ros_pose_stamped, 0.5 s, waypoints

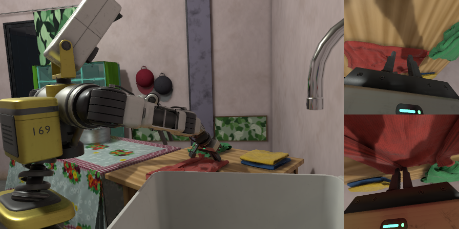R 710 -63 28, 65 -2 -76, 3 100 0, 8. L 554 102 121, 25 -15 -96, 97 0 25, 31. Base. Camera -324 -832 400, 69 71 -12, 71 -70 -5
right_pose: {position: {x: 0.7101, y: -0.0630, z: 0.0276}, orientation: {x: 0.016, y: 0.937, z: -0.006, w: 0.349}}
right_gripper: {position: 0.0082}
left_pose: {position: {x: 0.5544, y: 0.1021, z: 0.1215}, orientation: {x: 0.708, y: 0.692, z: 0.037, w: 0.139}}
left_gripper: {position: 0.0312}
base: {forward: 0.0000, left: 0.0000, turn_left: 0.000}

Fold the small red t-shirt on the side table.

right_pose: {position: {x: 0.7103, y: -0.0628, z: 0.0271}, orientation: {x: 0.016, y: 0.937, z: -0.007, w: 0.348}}
right_gripper: {position: 0.0151}
